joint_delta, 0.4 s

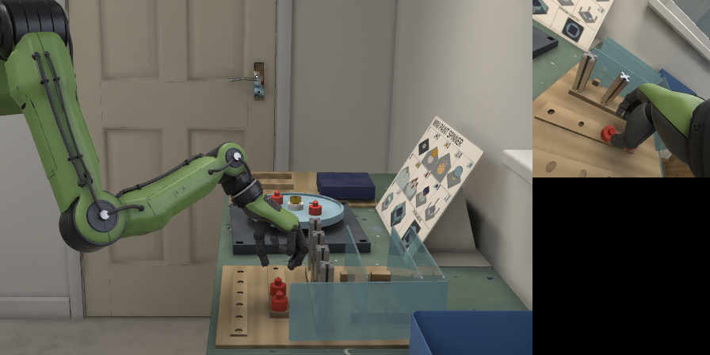R joints 0 27 109 -83 50, 461 -357 89, 0 0 -100, 73 -68 0, 36, tips 14 21 125, 24 72 125, 6 72 125, -10 40 66. Torso joints 770. Base. Camera -360 -1423 627, 57 78 -27, 81 -59 1

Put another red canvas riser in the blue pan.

R495502497507503499t500500500 B500500500
